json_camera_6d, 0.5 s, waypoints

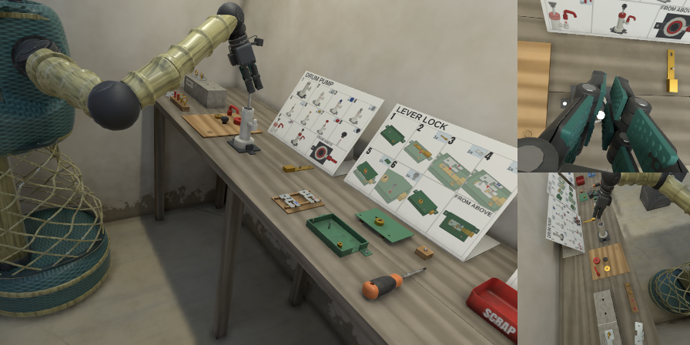R -16 -304 1170, 31 77 55, 30 47 -83, 9. Camera 1348, 13 -88 -45
{"arm": {"position": [-0.016, -0.304, 1.170], "rotation": [0.902, -0.422, 0.085, 0.299, 0.472, -0.830], "gripper": 0.009}}

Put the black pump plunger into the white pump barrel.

{"arm": {"position": [-0.017, -0.293, 1.175], "rotation": [0.901, -0.427, 0.084, 0.302, 0.476, -0.826], "gripper": 0.000}}
